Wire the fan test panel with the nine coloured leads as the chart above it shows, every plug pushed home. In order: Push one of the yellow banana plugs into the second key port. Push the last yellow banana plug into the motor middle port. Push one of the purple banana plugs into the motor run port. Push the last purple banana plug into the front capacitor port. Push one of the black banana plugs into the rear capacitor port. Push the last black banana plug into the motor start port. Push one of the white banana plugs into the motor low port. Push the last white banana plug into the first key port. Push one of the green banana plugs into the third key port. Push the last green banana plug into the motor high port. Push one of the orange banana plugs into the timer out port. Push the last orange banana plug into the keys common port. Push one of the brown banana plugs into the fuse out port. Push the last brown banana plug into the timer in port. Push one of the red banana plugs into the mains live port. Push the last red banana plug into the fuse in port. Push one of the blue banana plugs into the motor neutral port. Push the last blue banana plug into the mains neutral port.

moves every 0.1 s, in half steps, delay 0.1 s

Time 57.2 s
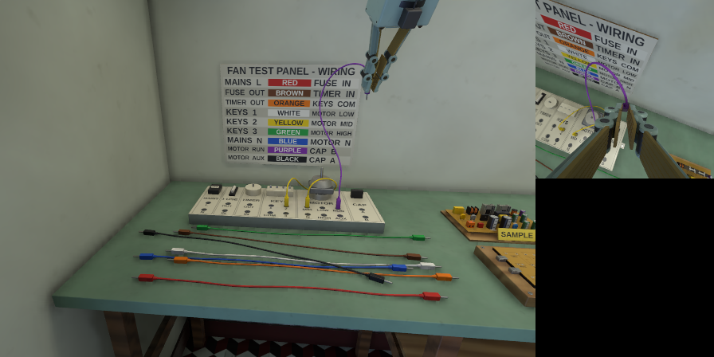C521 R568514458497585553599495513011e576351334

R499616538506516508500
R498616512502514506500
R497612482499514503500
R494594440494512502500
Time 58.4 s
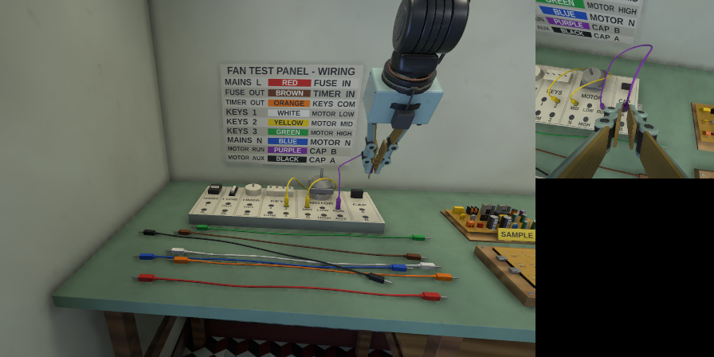C521 R565560423504586551600500492011e566370358

R498588455
R498562481
hold
hold
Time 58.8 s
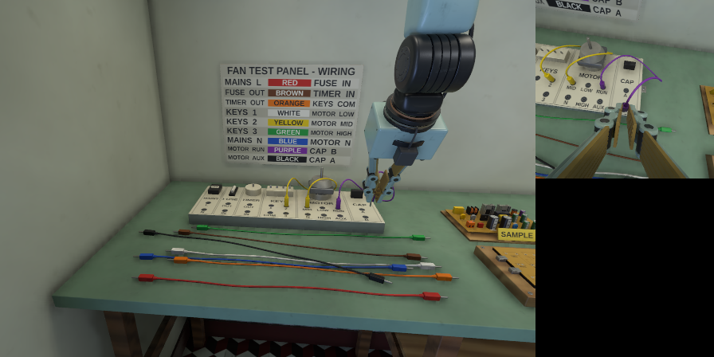C521 R565574414504586550600500493011e562383368

hold
hold
hold
R501526502
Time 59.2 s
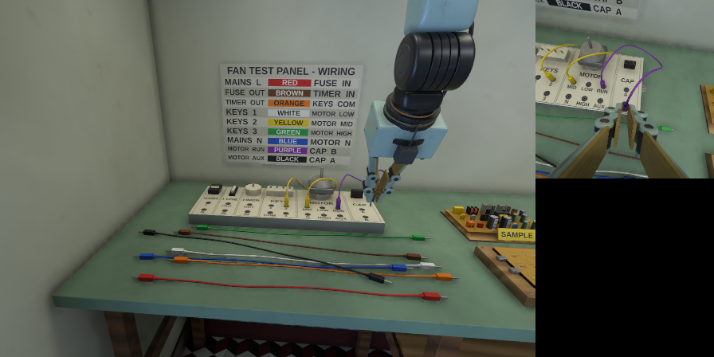C521 R565573414504587550600500493011e562382368

R501552506
R502554519
R502536525
R504512529
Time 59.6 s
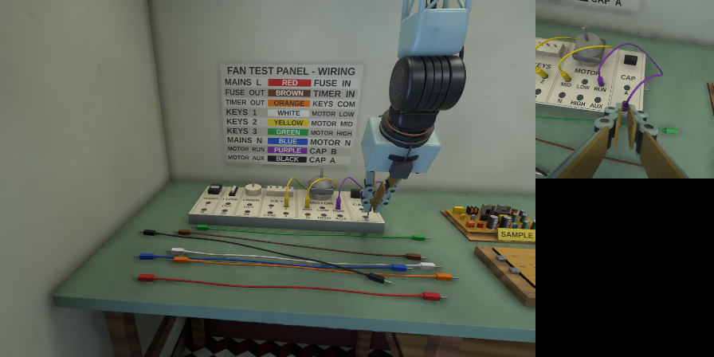C521 R565582417504587550600500492011e562390374

R503504532
R502498519
hold
hold
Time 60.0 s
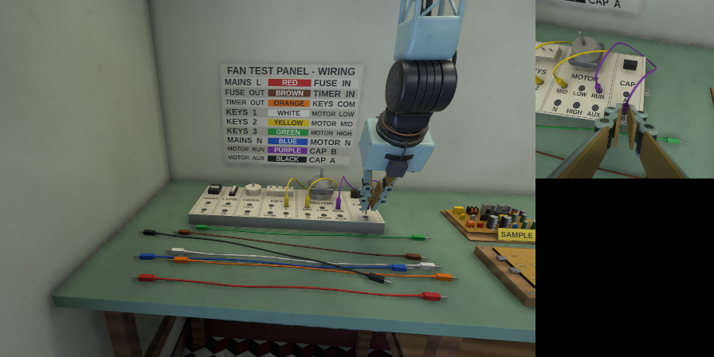C521 R565583422504587549600500493011e563391376

hold
hold
hold
hold
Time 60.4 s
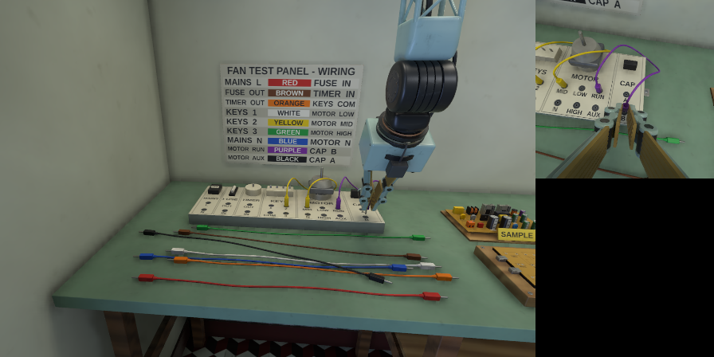C521 R565583422504587550600500493011e563391376

R500504500
R500508500
R500512500
R500514500
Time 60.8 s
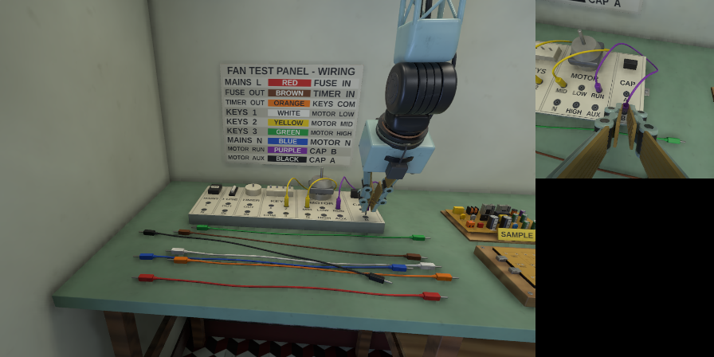C521 R565584422504587550600500493011e563392376

R500514500
R500514500
hold
R500506500
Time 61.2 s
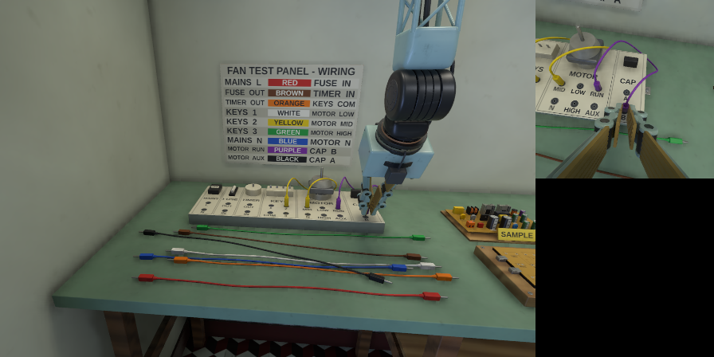C521 R566586421504586550600500493011e562395378

hold
hold
R500508500
R500514500
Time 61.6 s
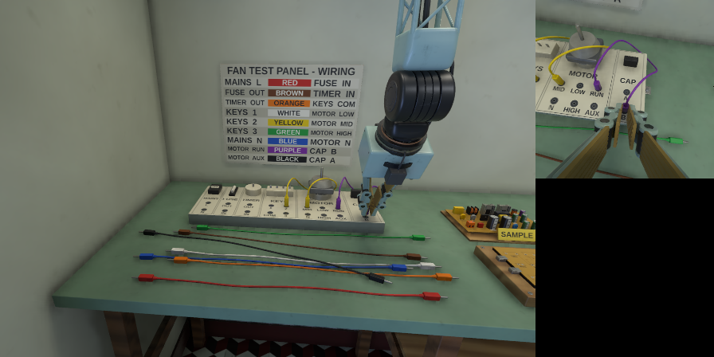C521 R566587421504587550600500493011e562395378

R499520503
R500524504
R500524504
R500522504
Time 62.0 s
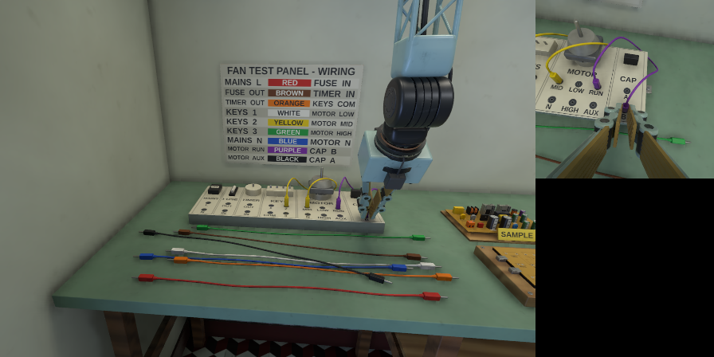C521 R566589421504586551600500492011e562398380

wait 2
R501522506
R501520506
R500514504
R499506503
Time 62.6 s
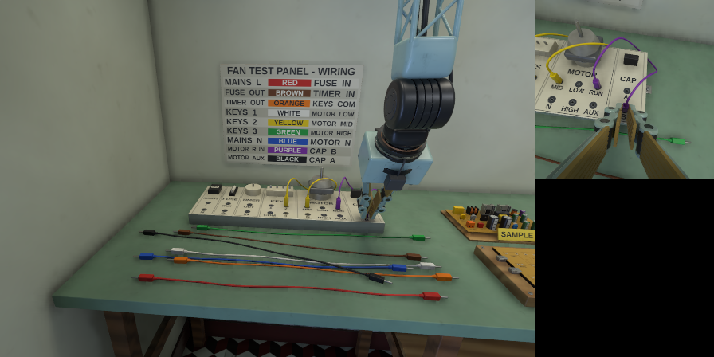C521 R566589421504586551600500492011e562398381

R499502503
R500498500
R500498500
hold
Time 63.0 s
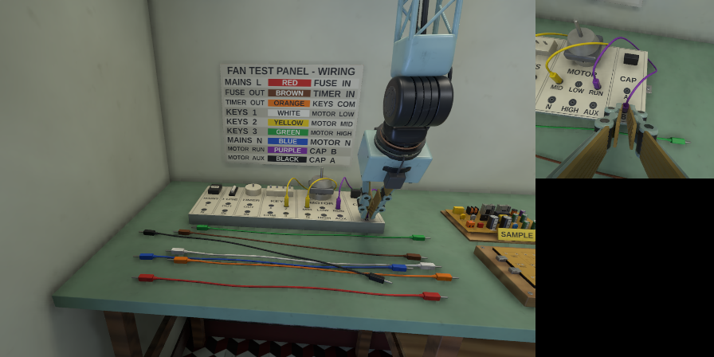C521 R566589422504587550600500492011e562397380

hold
R500498500500500500510
R500498500500500500509
hold
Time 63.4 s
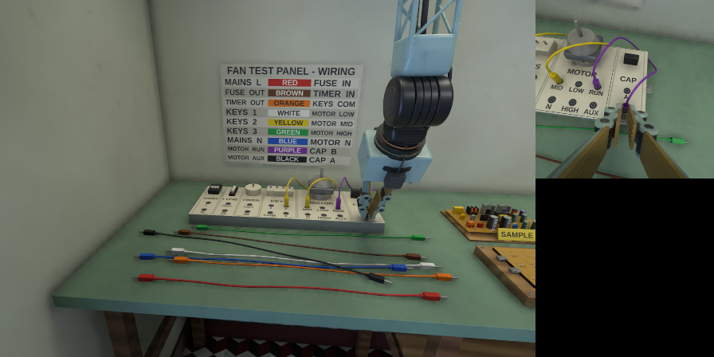C521 R566589422504587550600500492014e562397380

hold
R498492496
R499478487
R497454473
